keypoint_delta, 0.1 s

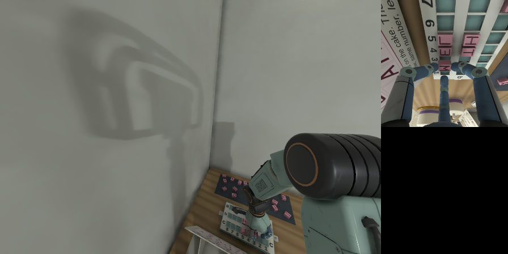R 305 688 306, 20 97 -10, 82 -11 57, 26, tips 0 -22 146, 20 12 146, -16 9 145. Base. Camera 742, 0 44 90, 100 0 0

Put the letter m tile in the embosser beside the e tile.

R497504501508499502501499497t500502500i498498499m500500500
